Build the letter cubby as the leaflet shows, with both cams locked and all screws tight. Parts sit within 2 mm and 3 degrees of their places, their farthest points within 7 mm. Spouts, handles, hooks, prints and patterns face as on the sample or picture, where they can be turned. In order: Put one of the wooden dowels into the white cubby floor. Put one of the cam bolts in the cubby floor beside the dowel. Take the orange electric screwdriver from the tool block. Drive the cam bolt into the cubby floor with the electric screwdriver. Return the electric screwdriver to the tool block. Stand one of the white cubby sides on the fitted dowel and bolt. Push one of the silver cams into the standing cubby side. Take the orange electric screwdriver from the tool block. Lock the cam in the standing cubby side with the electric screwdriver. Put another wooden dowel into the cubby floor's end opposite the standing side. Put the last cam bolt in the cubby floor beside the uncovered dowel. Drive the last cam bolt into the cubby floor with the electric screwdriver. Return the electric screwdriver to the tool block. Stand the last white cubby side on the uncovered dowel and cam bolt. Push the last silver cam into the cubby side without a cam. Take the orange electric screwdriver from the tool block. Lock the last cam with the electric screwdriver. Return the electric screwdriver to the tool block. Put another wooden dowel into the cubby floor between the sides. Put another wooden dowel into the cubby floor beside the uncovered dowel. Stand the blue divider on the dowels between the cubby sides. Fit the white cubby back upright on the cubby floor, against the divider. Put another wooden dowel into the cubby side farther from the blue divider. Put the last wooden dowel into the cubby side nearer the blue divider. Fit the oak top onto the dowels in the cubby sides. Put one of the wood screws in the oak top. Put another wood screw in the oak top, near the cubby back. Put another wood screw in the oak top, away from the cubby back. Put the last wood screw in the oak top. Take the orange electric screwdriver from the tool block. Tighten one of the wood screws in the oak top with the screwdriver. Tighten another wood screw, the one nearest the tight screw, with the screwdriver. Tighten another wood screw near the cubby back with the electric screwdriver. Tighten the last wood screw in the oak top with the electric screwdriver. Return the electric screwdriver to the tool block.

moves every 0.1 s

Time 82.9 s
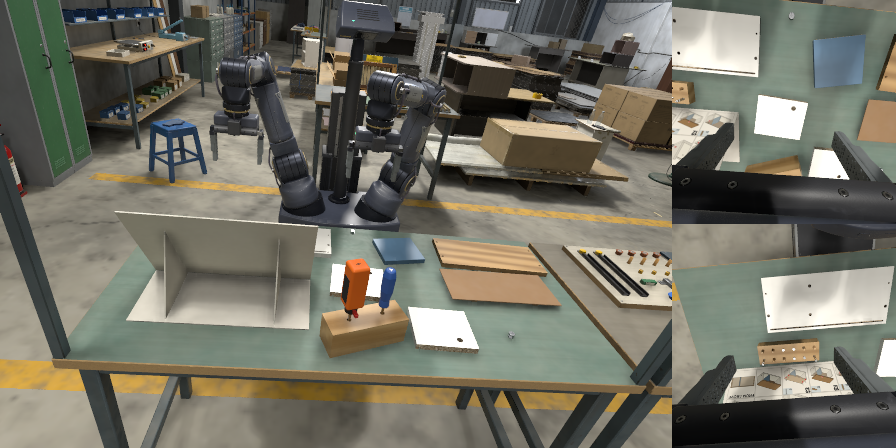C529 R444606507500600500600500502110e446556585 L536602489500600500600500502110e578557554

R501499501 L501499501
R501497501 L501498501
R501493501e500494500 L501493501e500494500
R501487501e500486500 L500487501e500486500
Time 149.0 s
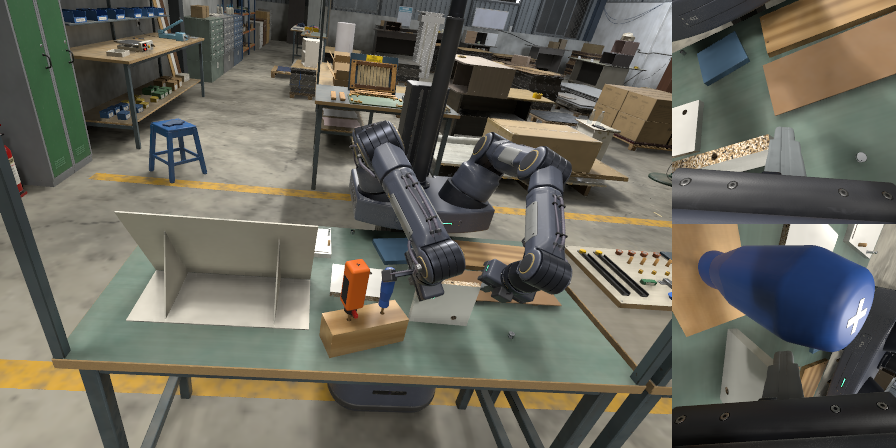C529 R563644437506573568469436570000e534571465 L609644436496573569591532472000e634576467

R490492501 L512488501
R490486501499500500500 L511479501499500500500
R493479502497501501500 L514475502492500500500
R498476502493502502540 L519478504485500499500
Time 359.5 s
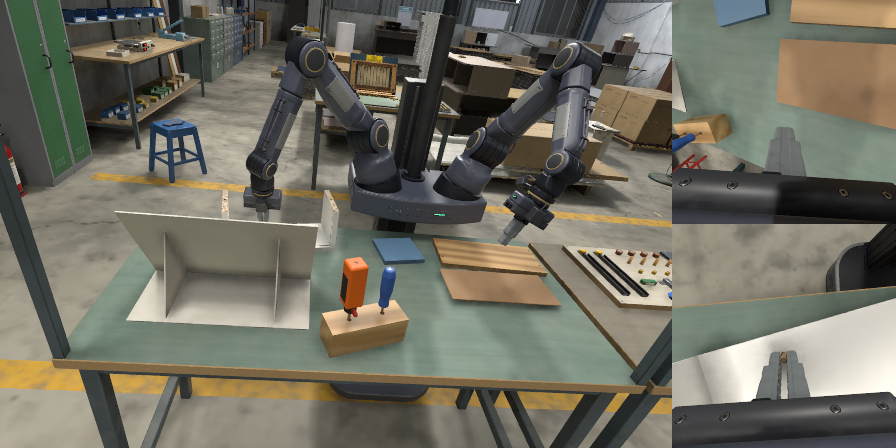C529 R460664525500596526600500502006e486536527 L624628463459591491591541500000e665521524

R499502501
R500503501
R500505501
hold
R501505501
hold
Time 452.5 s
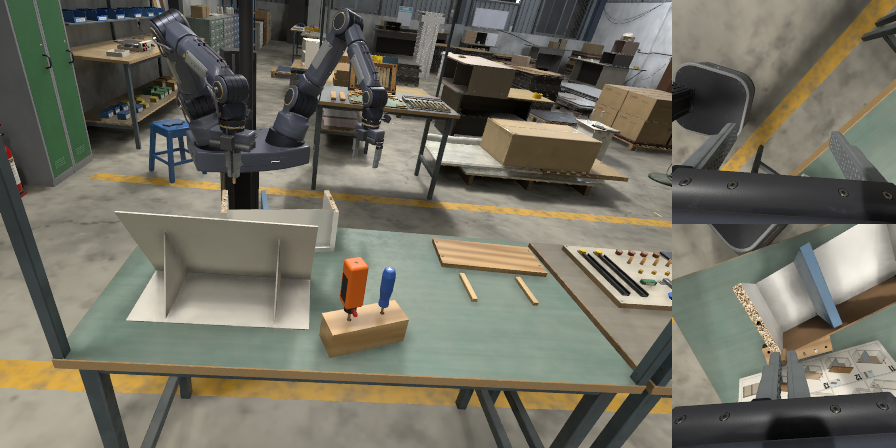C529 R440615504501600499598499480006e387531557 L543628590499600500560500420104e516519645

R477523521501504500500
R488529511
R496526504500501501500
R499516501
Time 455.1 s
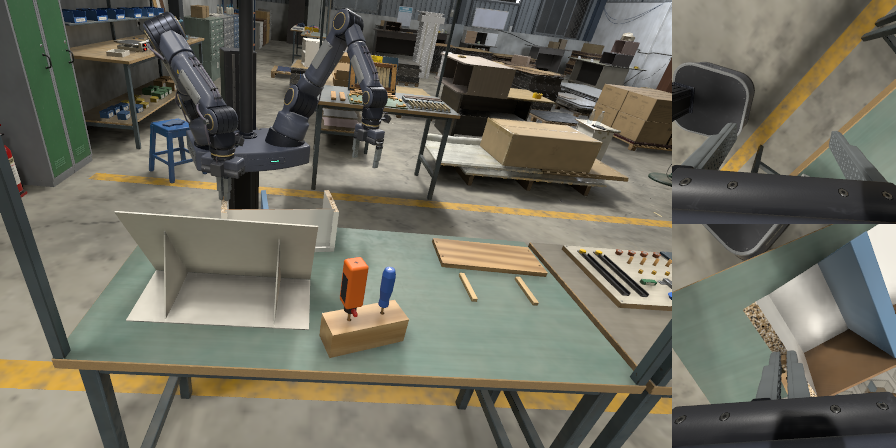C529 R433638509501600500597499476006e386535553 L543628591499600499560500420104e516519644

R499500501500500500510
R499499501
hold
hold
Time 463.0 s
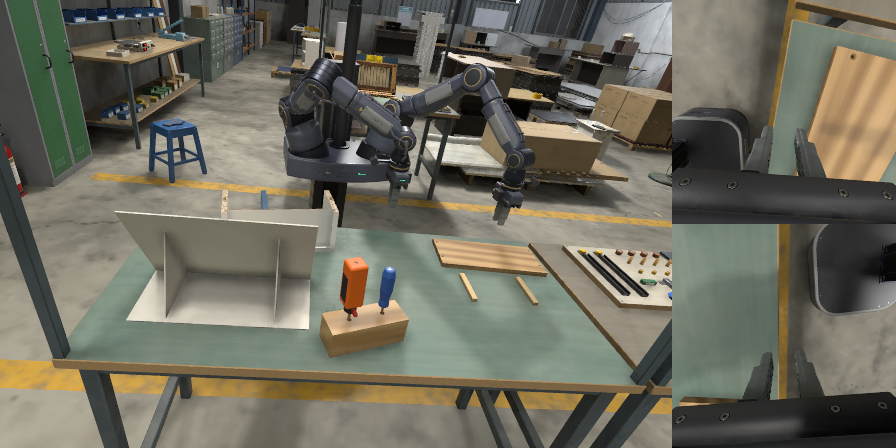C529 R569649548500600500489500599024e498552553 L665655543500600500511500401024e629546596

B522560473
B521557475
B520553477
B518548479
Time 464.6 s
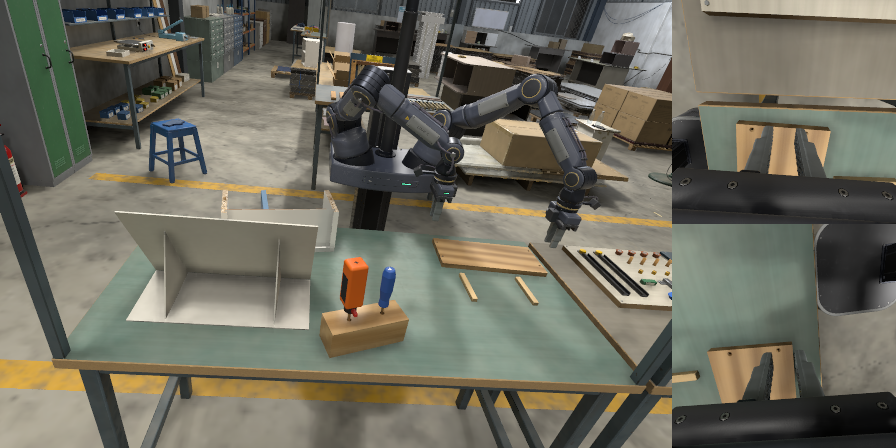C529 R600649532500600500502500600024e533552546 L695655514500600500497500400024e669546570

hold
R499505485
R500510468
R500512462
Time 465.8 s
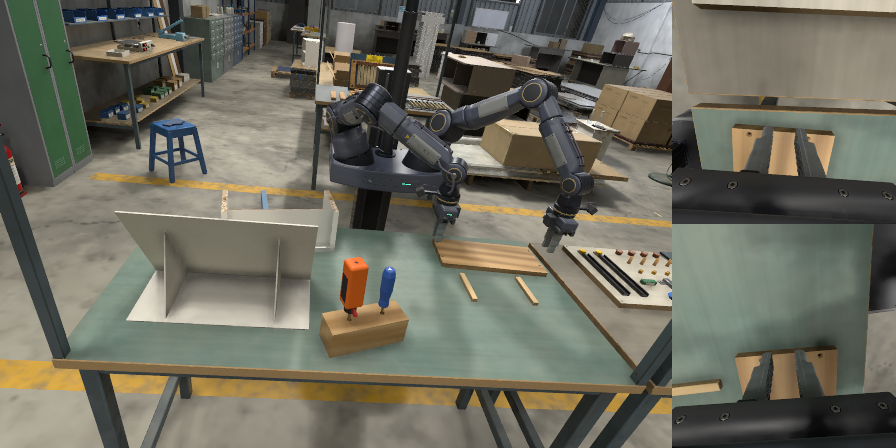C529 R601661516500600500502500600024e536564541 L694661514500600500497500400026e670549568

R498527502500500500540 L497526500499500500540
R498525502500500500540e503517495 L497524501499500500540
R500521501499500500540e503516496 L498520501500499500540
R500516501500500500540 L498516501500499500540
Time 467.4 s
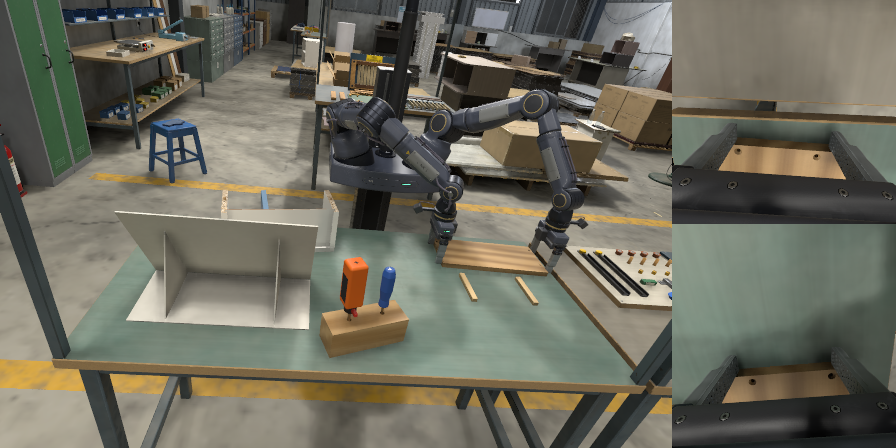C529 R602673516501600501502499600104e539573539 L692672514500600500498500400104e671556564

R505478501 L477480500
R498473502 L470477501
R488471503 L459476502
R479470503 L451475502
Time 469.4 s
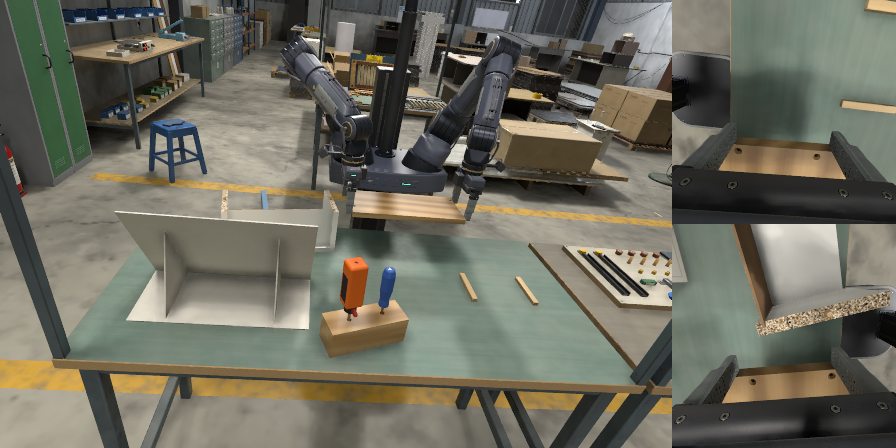C529 R520633513501600501494499600104e477540569 L610633519499600500506500400104e633524575

R472485499499497496500 L443486506500497505500
R472486499499497496500 L443487505499497504500
R470487499500497495500 L442487506499497504500
R470488499500497495500 L441487505499496505500
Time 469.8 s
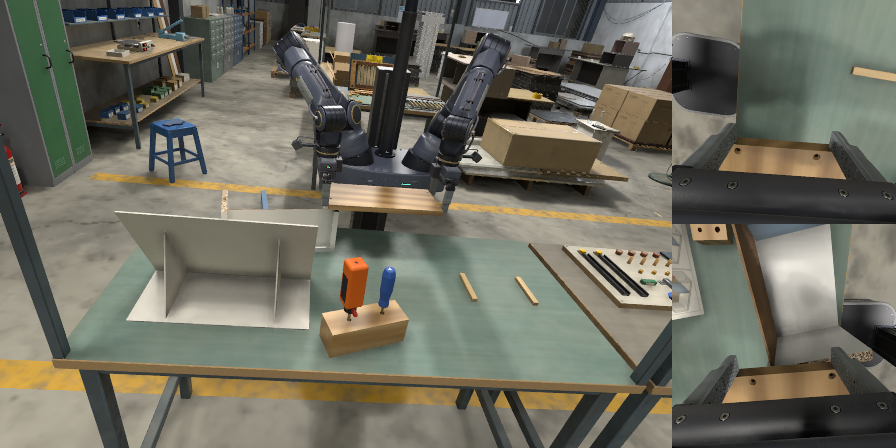C529 R504629512501600501490500600104e472539575 L593629521500600500510500400104e626523575

R471489500500497496500 L442488505499497505500
R471490500500497496500 L442489505499497505500
R472491500500497496500 L443490505499496504500
R471492500500497496500e487507509 L441491505499496504500
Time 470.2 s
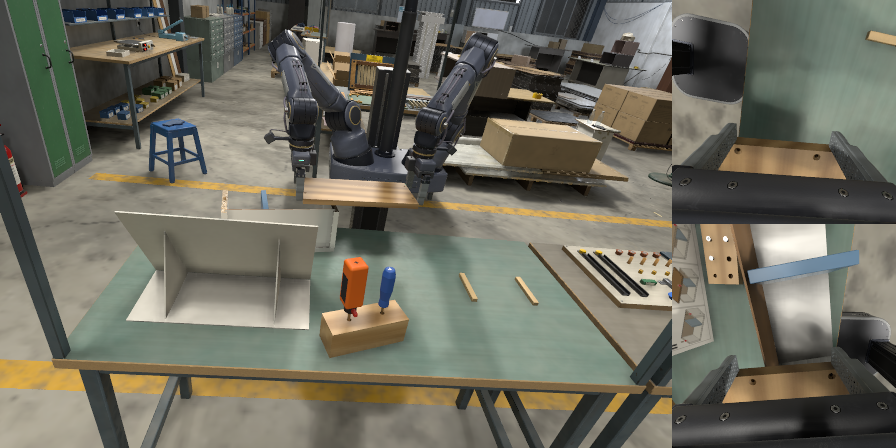C529 R485626510501600500487500599104e468539581 L574626522500600501513501401104e616524574

R471494500500497495500 L442493505499496505500
R471496500500496495500 L441494505499496505500
R473498499500496496500 L443496505498496505500
R473501499500496496500 L443498505498496505500
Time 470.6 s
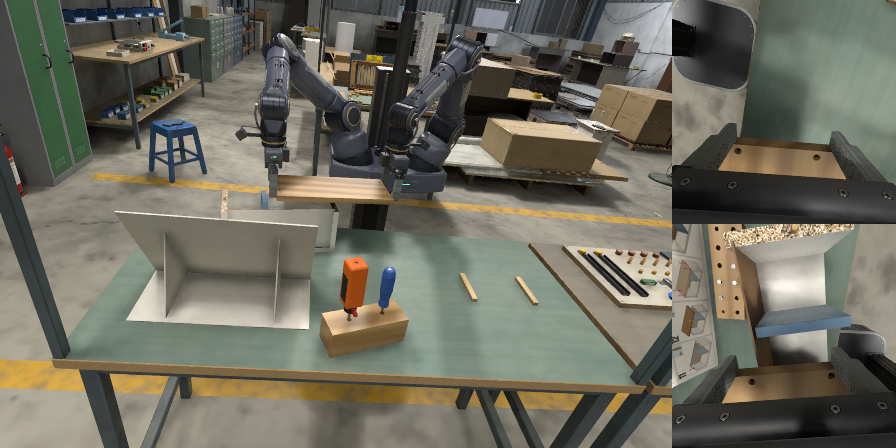C529 R466625509500600500483500599104e463542584 L555626524500600500517500401104e604526572

R476503500 L446500505499496505500
R482504501501497495500 L453501504499496505500e472511499
R496502501 L467499502
L480496500
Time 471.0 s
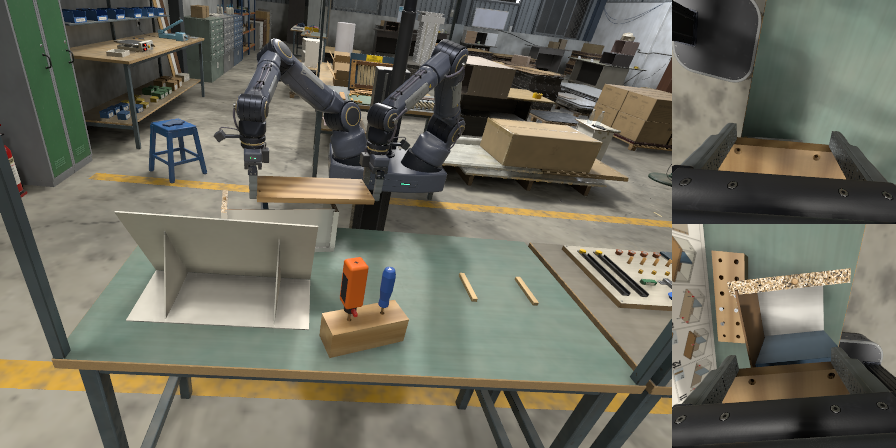C529 R454627508501600500481500598104e460546584 L542628525500600501519501402104e594530571

hold
L488495500
hold
B500498500
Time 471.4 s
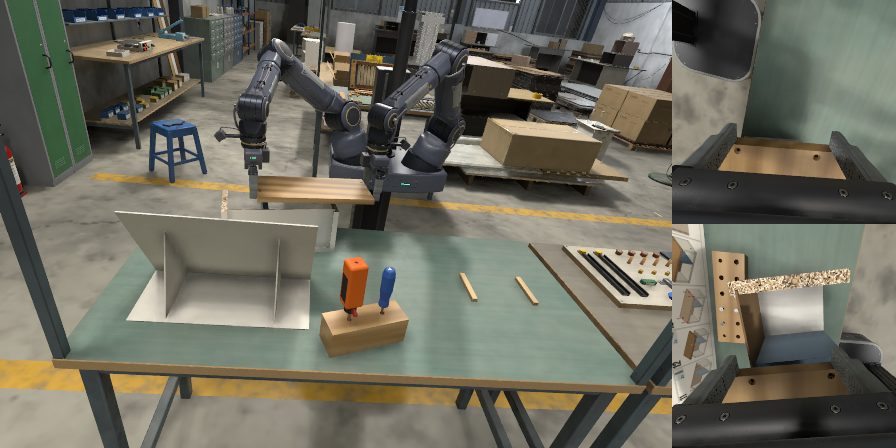C529 R454627508500600500481500598104e460546584 L543628525500600501519501402104e594531571

B500488500
R515499501 B500472500
B500459501
B501454501
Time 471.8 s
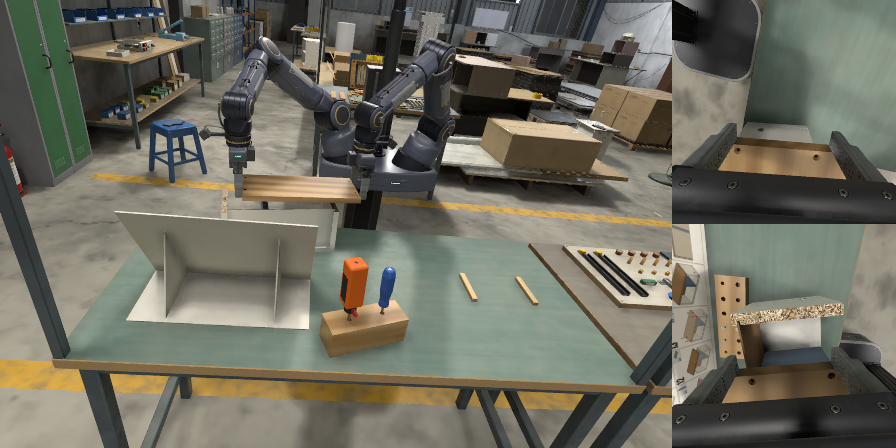C529 R441627508500600500481500598104e449546583 L530628525500600500519501402104e583531571

B501457500
B500468500
B500485500
hold
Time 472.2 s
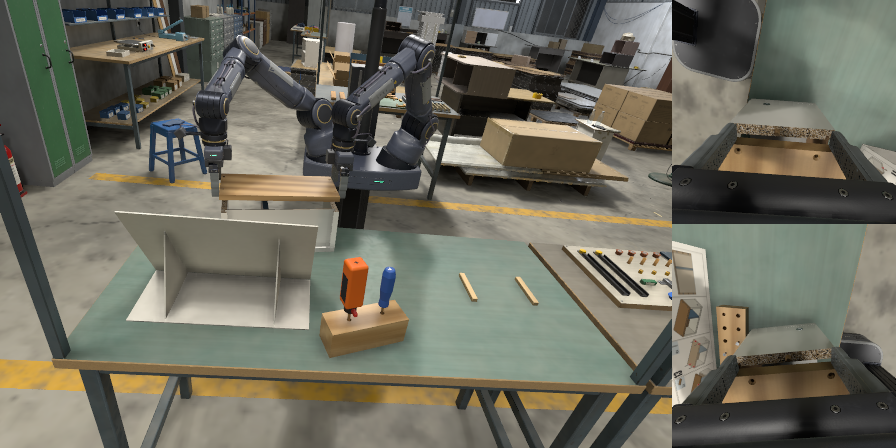C529 R429627507501600500481500598104e435546583 L517628525500600500519500402104e569530571

hold
hold
hold
hold
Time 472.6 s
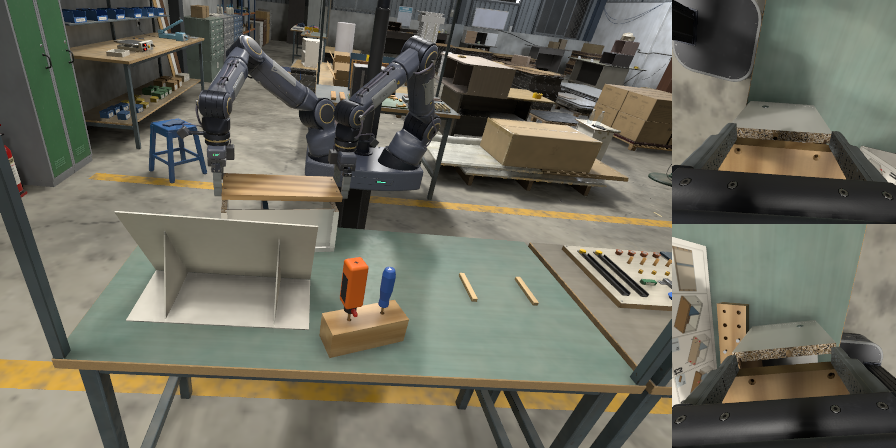C529 R430627507500600500481500598104e436546583 L518628525500600501519501402104e570531570

hold
R517498502
hold
hold
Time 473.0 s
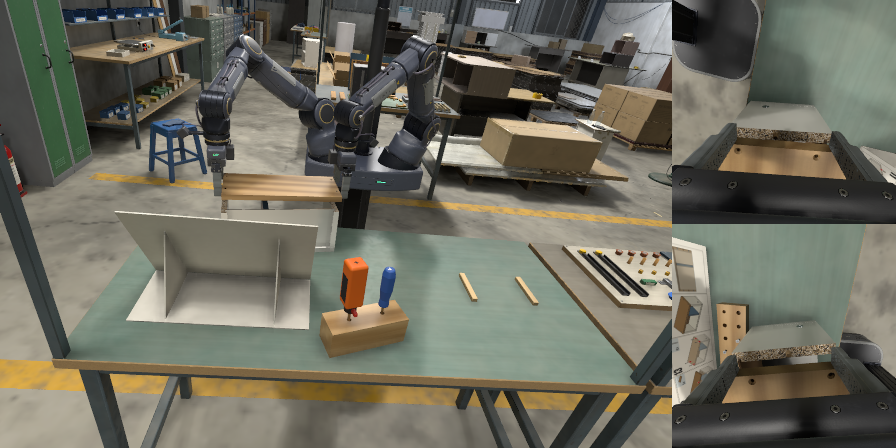C529 R430627507500600500481500598104e436546583 L519628525500600500519501402104e570530570

R514506501501498495500 L485502501
R513514500501497495500 L484508502499497504500
R513516500 L484510501499497504500
R514512500 L485508500
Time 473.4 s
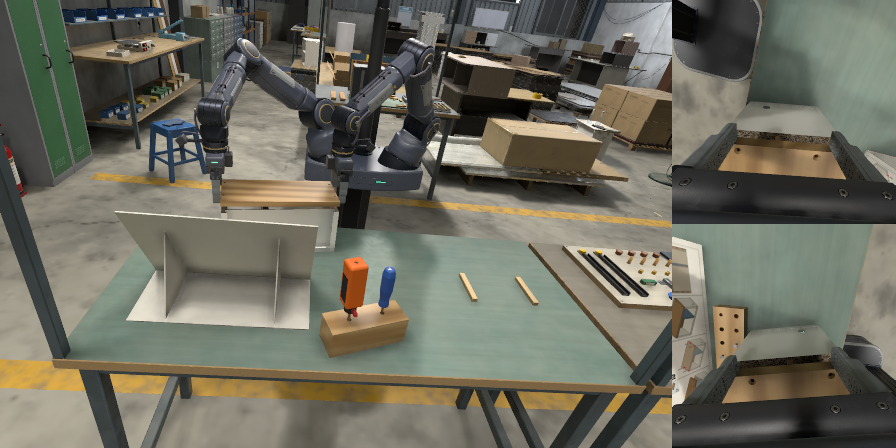C529 R429633507501600500480500598104e435548581 L517633525500600501520501402104e568532569

R516508501501498495500 L487505500
R516506502 L487502500
R516505502 L487502500
R516505502 L487501500
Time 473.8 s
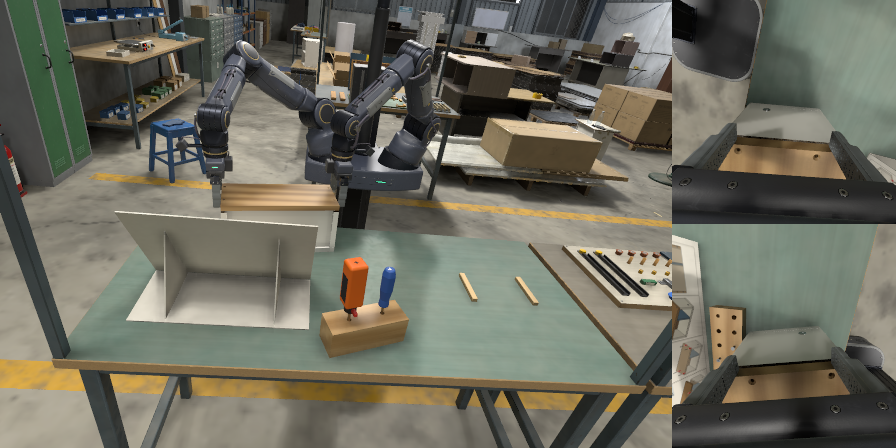C529 R429636507501600501479500598104e434550580 L517636525500600501521501402104e566534568

R516503501 L487500499
hold
hold
R512500501 L490498500499498503500
R509499500500498497500 L493497500
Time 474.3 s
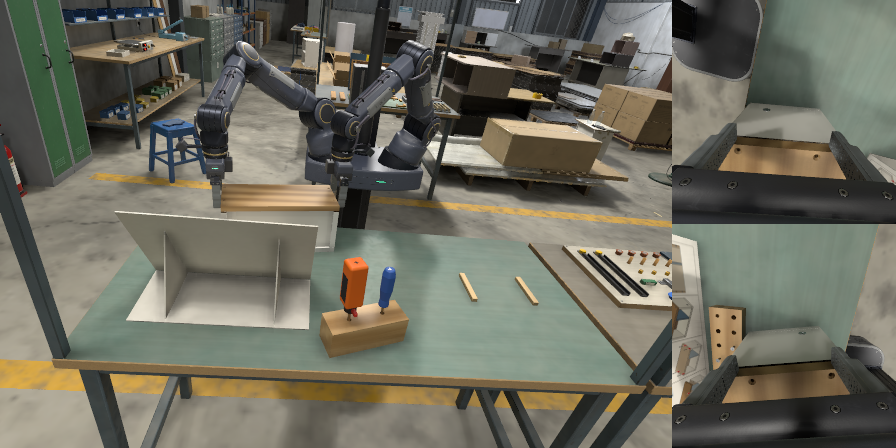C529 R429636507501600501479499598104e434551580 L517636525500600501521501402104e566534568

R504499499500498499500 L498497501499498502500
R500498499500499500500 L503497502499498500500
R498492500 L505493502
R498486501 L504488502500499500500
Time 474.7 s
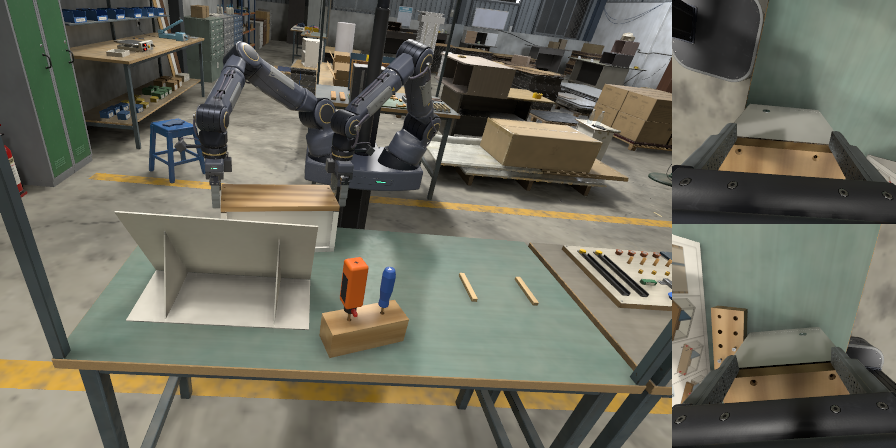C529 R429635506501600501479499598104e434550580 L518635526501600500522500402104e567533569

R503484503 L499486502500500500500
R508487506500500501500 L493488502
R513493509 L486493501
R515499511499501500500 L483499501499501501500
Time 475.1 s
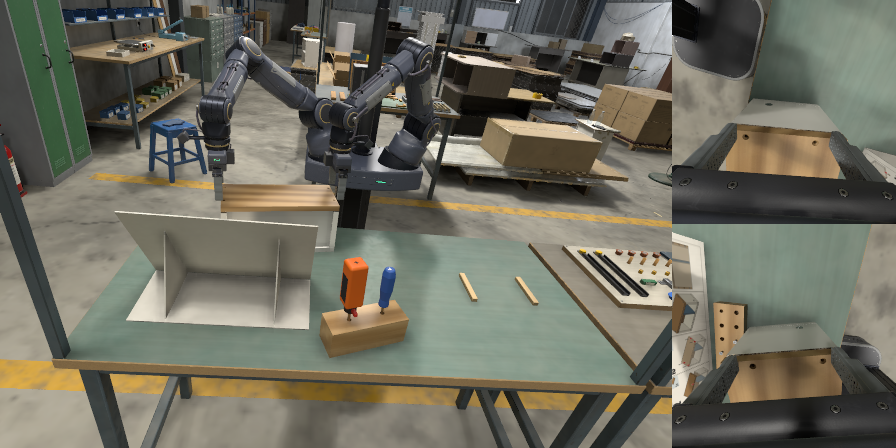C529 R431630508500600501478499598104e436546582 L515630526501600501522500402104e566532570

R511505508499501500500 L487504501
R505508504 L495509501
R502510501 L500511500
R501510501 L501511501
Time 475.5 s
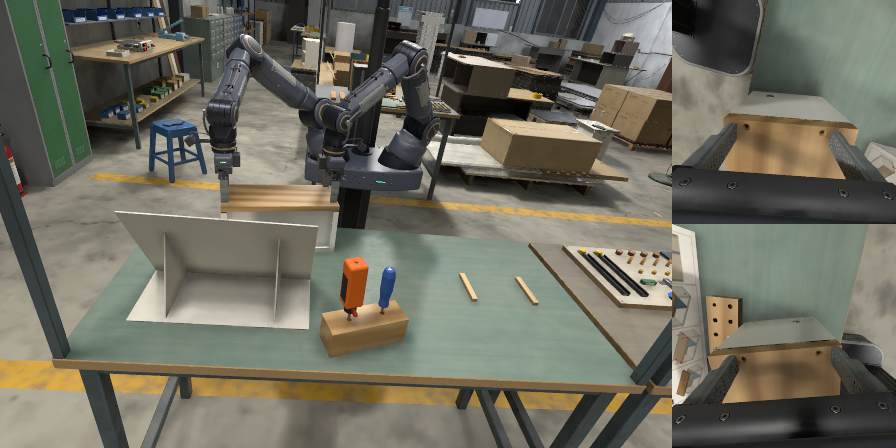C529 R434633510500600500479500598104e436546583 L511633526500600500521500402104e563535569

R501512501 L501512501
R501515501 L501515501
L501515501
R501515501
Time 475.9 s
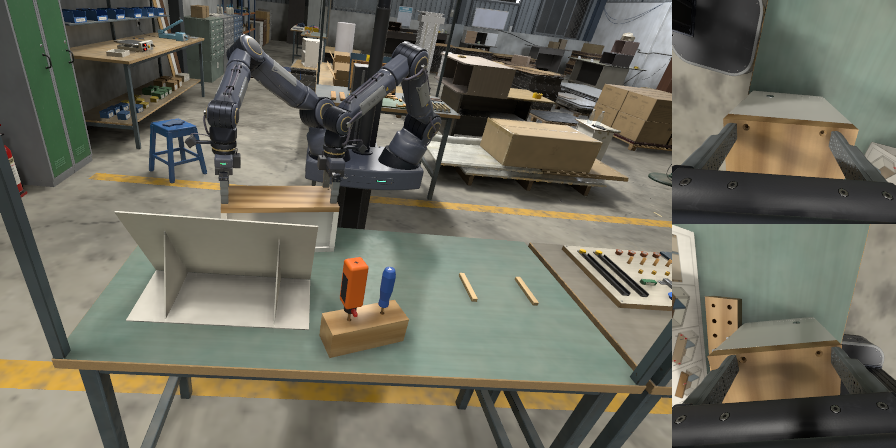C529 R434634510500600500479500598104e435546582 L511634526499600500521500402104e563535568

hold
hold
R501502501e498502503 L501503501
R501489501e500497505 L502490501
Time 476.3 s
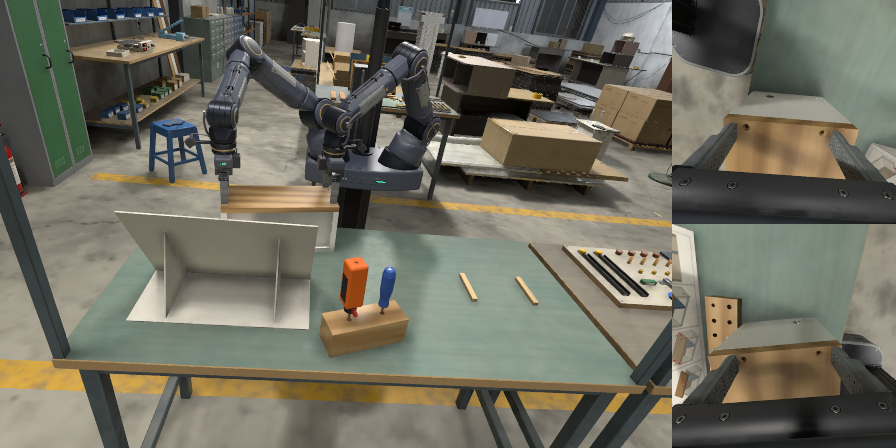C529 R434634510500600500479500598104e435547583 L511634526500600500521500402104e563536569

R502476501500504500500 L504477501500500500500
R505468501501509500460 L511469503
R512473500502517501460 L528474504
R519482497504524501460 L545483503
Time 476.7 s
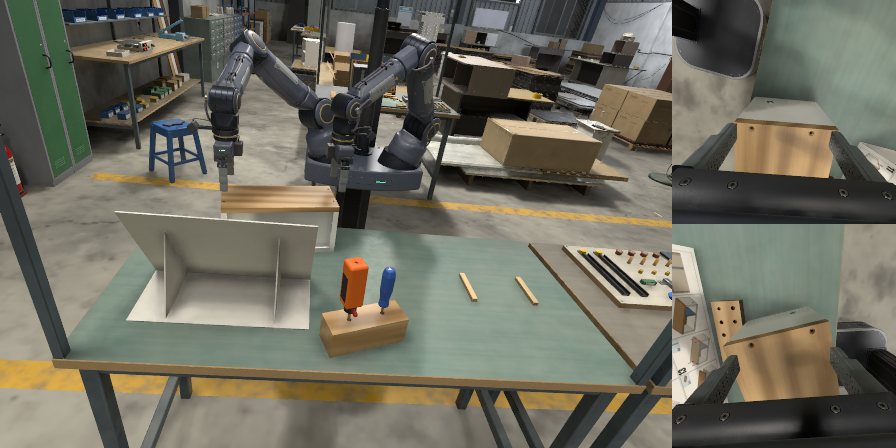C529 R437623509500600502498498600094e438542584 L519623526500600500521500402104e570529572

R524489494504528501460 L554491502
R527495493504529501460 L558496502
R527499494505529502460 L558499504
R527500494505529503460 L558501504
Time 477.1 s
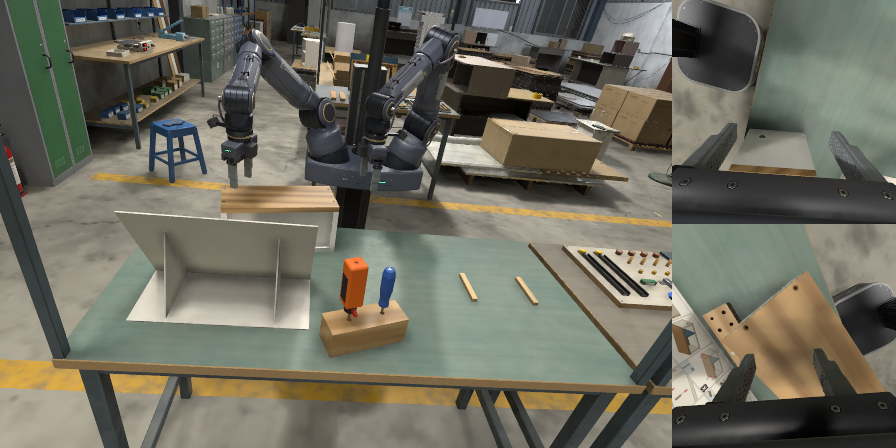C529 R448621506500600510540491591057e444541577 L543622528500600500521500402104e586522577

R528501493504530503460 L559502503
R528502493504530504472e510505482 L559502503
R527503494504528504500 L556502503
R526504494504528504500 L556503503
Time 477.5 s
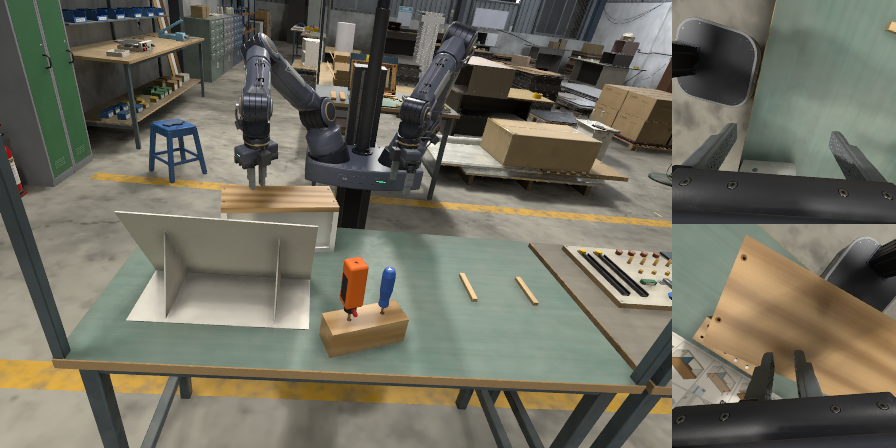C529 R459623503500599516576490565022e449542570 L568623529500600500521500402104e601518582

R526503494504529505500 L557504503e524497513
R527503494504529505500 L558504503e522497513
R527502494504528506500 L556503504
R527503494504528506500 L557503504
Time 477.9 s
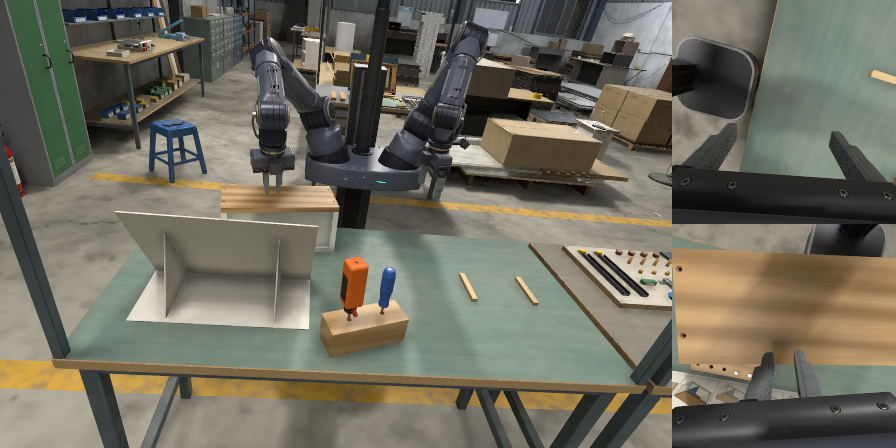C529 R471624500499598522596495526022e456544562 L593625531500600500521500402104e612517588

R524502494504525506500 L558504503
R519500495503520505500 L556503503
R511500498501512503500 L557502503
L555502503
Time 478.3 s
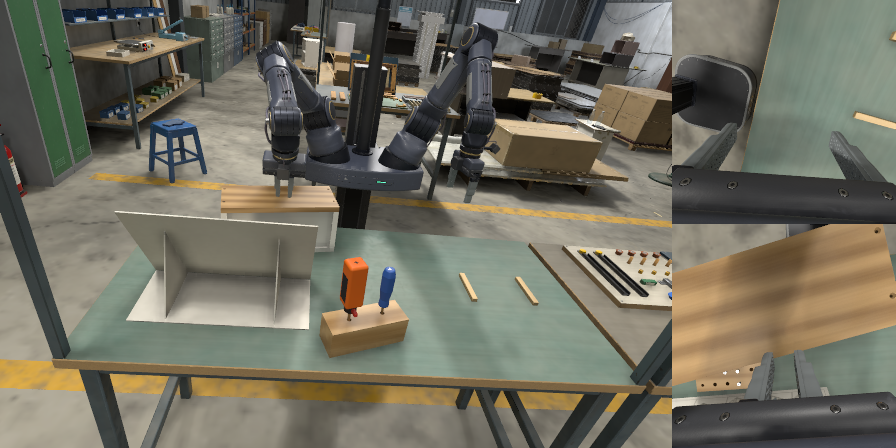C529 R478625499499597526600500502022e462545557 L618626532500600500521500402104e620517593

R500500501500501500500 L546502503
L535501502
L519499501
L506499501
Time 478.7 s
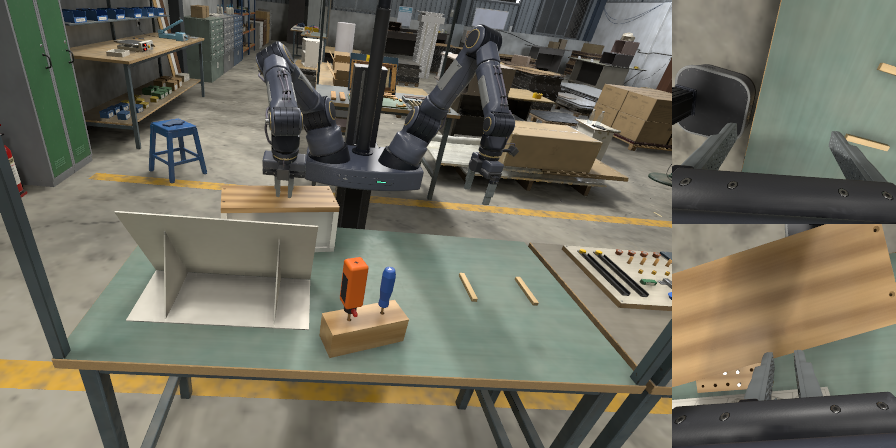C529 R478625498499597526600500501022e462545557 L630626533500600500521500402104e624518594

R500499502 L500499501
hold
R500499501 B500499500
B503492500
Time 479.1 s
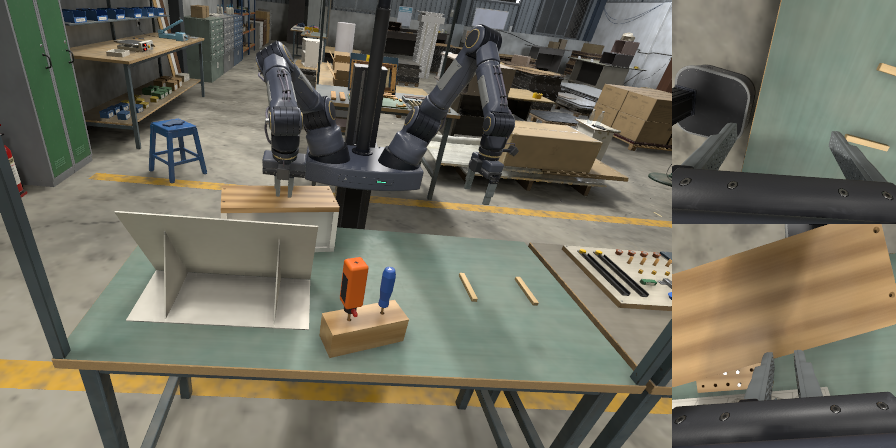C529 R478624499499597526600500501022e462545557 L630626533500600500521500402104e624518594

B508479500
B513465500
B517454500
B519449500
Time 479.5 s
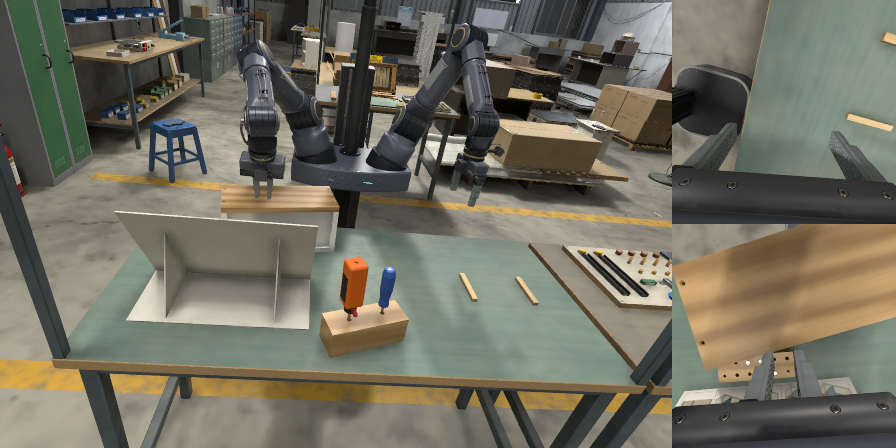C529 R461625492499597526600500501022e449546552 L613626526500600500521500402104e610518588

B519449500
B518453500
B514462500
B509477500
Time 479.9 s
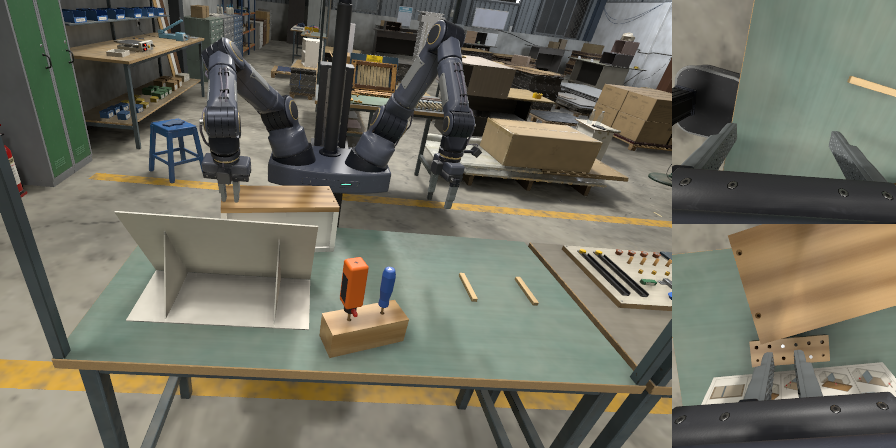C529 R442625484500597526600500501022e429545544 L595626519500600500521500402104e591518581

B504490500
hold
hold
hold
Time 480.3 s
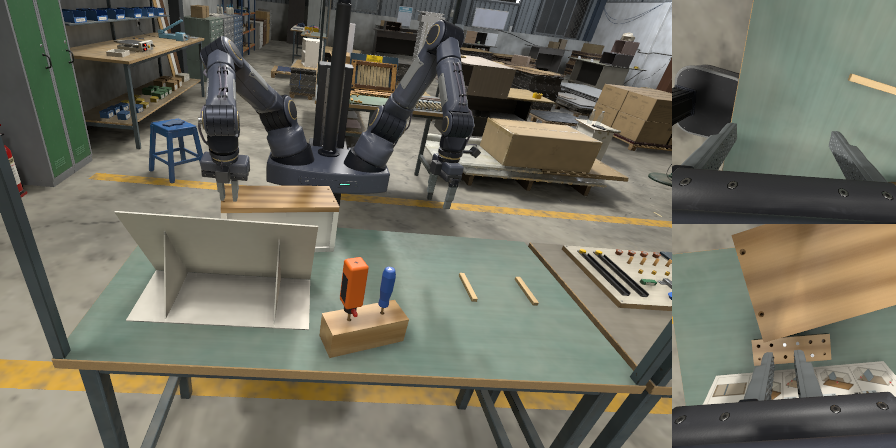C529 R443624484499597526600500501022e426545543 L595626519500600500521500402104e588518580

hold
hold
hold
hold
R500500486
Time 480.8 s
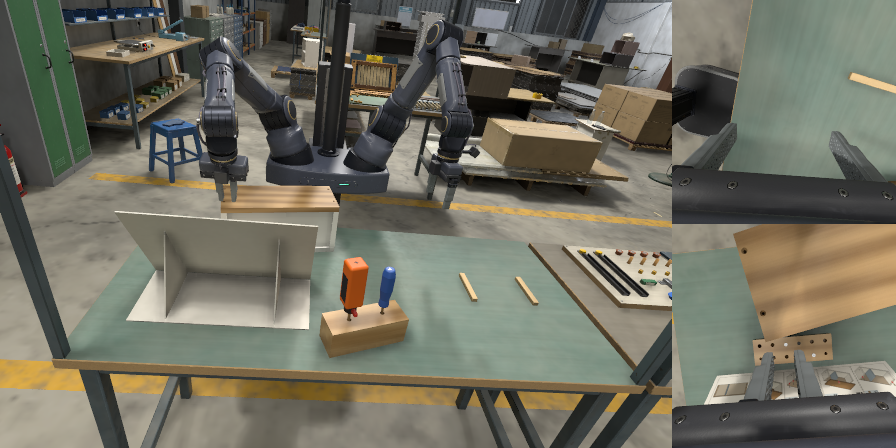C529 R442625484499597526600500501022e426545543 L594626519500600500521500402104e588518580

R500502470
R500508460
R499512459
R500523472
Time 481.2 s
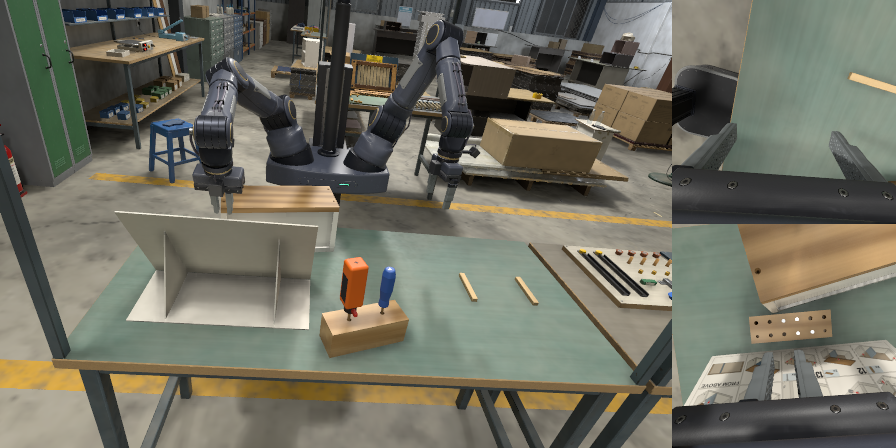C529 R442628469500597526600500501022e434559531 L594626519500600500521500402104e588518580

R500537493
R498540516
R499536534
R500527540
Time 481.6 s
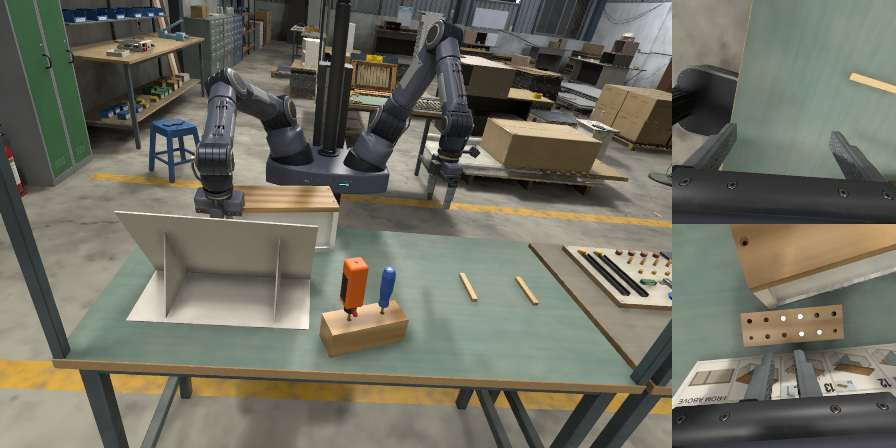C529 R442644473499597526600500501022e431561531 L594626519500600500521500402104e588518580

R500519536e481486516
R500511524
hold
R501500502
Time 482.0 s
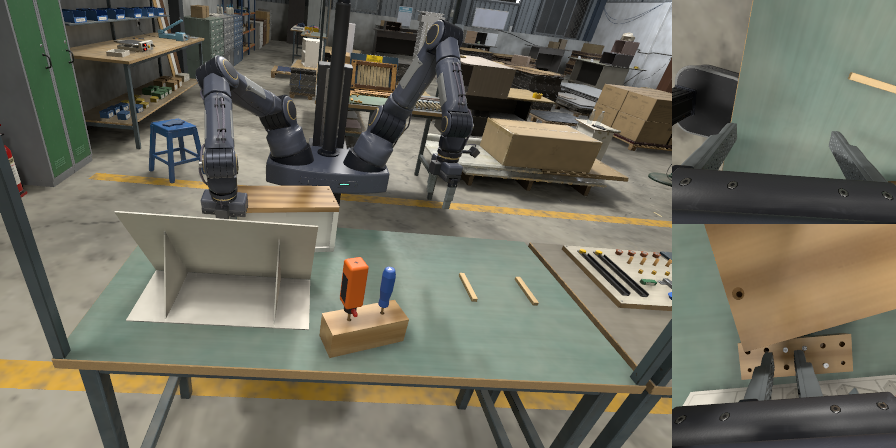C529 R442650483499597526600500501022e425557536 L594626519500600500521500402104e588518580

hold
hold
hold
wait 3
R500513502
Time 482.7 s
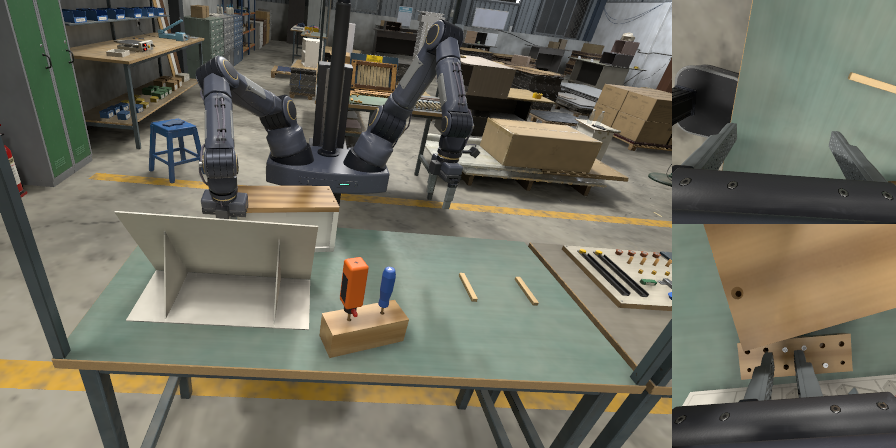C529 R442650483499597526600500501022e425557536 L594626519500600500521500402104e588518580

R500526502500499500500
R500529501
R500525501
R500519501
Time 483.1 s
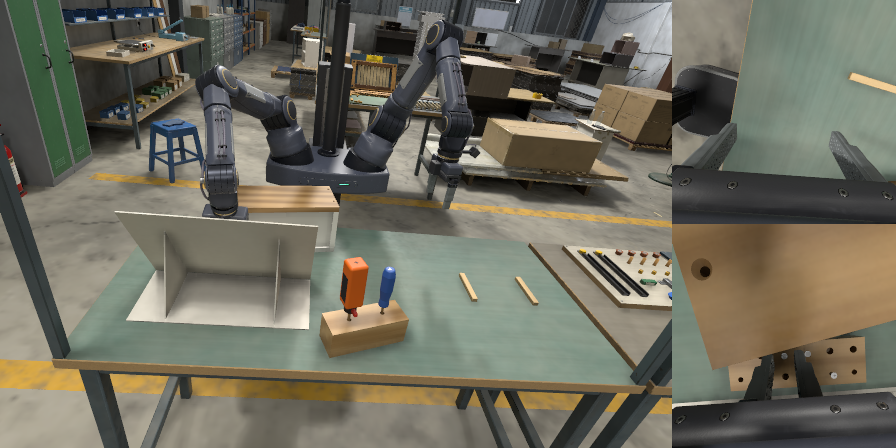C529 R442661483499597526600500502022e425563533 L594626519500600500521500402104e588518580

R500514501
R500507501
hold
R500499501
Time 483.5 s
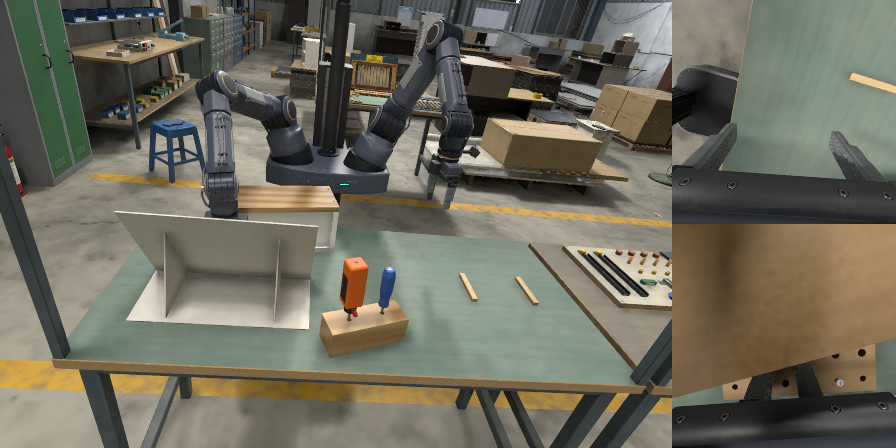C529 R442665483499597526600500502022e426565532 L594626519500600500521500402104e588518580

R500499500500500500478
hold
R500499501
hold
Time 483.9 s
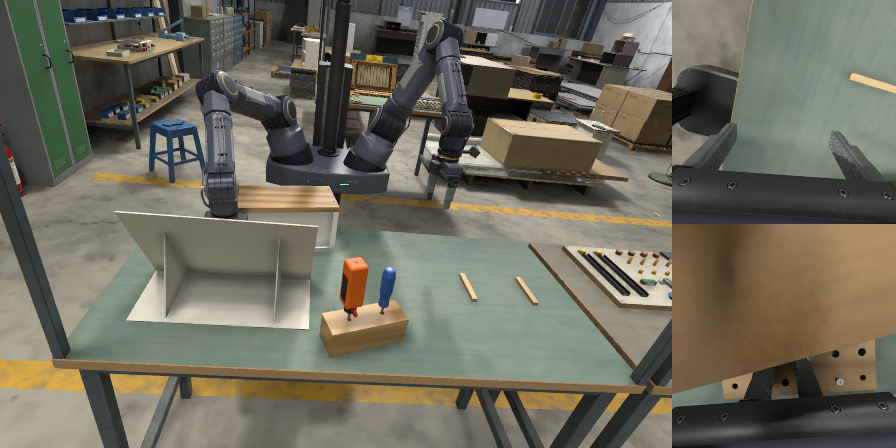C529 R442665483499597526600500502022e426565532 L594626519500600500521500402104e588518580

hold
hold
hold
hold
R500487501
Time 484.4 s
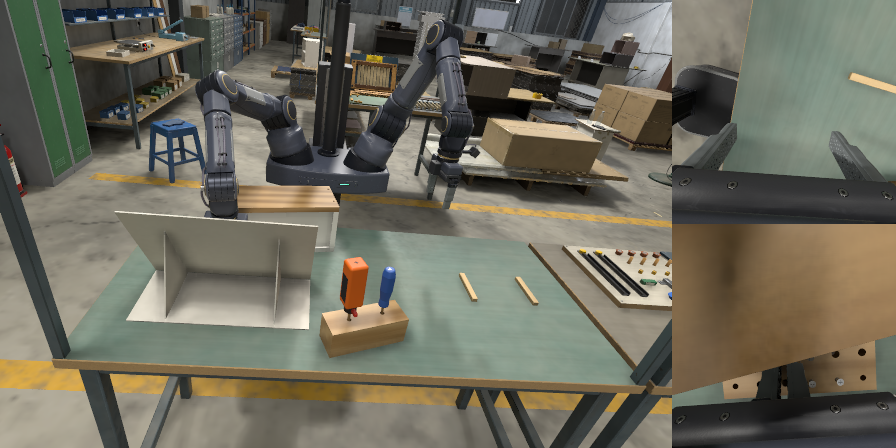C529 R442665483499597526600500502006e426565532 L594626519500600500521500402104e588518580

R500474500
R501469497
R503470492
R511469481
